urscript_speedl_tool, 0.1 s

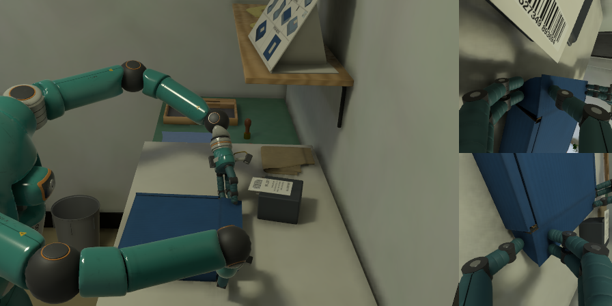R 23 715 932, 0 70 71, 25 -69 68, 33, tips 0 -25 145, 12 25 146, -12 25 147. L 32 718 1202, 21 70 -68, 20 -71 -68, 33, tips 0 26 145, 12 -25 147, -12 -24 147. Base. Camera 765, 2 43 90, 100 -4 0

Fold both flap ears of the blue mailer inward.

speedl(in_tool([0.006, -0.018, 0.006, 0.00, 0.00, 0.00]), a=5) # right
rq_move(194) # right
set_thumb([0.000, 0.000, 0.000]) # right
set_index([0.000, 0.000, 0.000]) # right
set_middle([0.000, 0.000, 0.000]) # right
speedl(in_tool([-0.007, -0.017, 0.006, 0.00, 0.00, 0.00]), a=5) # left
rq_move(195) # left
set_thumb([0.000, 0.000, 0.000]) # left
set_index([0.000, 0.000, 0.000]) # left
set_middle([0.000, 0.000, 0.000]) # left
set_base([0.000, 0.000, 0.00])
